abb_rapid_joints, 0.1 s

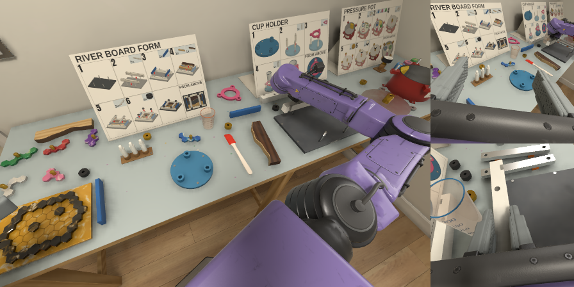R joints 107 103 69 101 -13 126 58, 321 -732 88, -24 -79 -57, -96 30 0, 23. L joints 137 95 62 138 -31 -38 153, 411 141 295, 41 -89 -20, -91 -41 -2, 94. Torso joints 687. Base. Head -40 52. Camera 108 -49 546, 48 -40 -78, -64 -77 0
T_ROB_R: MoveAbsJ [106.6,102.6,69.1,101.1,-12.7,126.4,57.9], vmax, fine, tool0;
T_ROB_R: g_MoveTo 23.3;
T_ROB_L: MoveAbsJ [137.1,94.8,61.9,138.1,-31.5,-38.3,152.6], vmax, fine, tool0;
T_ROB_L: g_MoveTo 94.0;
Set_torso [686.7];
Set_base [0.0,0.0,0.0];
Set_head [-40.1,51.6];

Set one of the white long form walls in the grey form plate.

T_ROB_R: MoveAbsJ [106.7,102.1,65.2,100.4,-10.4,122.7,63.3], vmax, fine, tool0;
T_ROB_R: g_MoveTo 0.2;
T_ROB_L: MoveAbsJ [137.1,94.9,61.9,138.2,-31.5,-38.3,152.6], vmax, fine, tool0;
Set_head [-39.9,51.5];
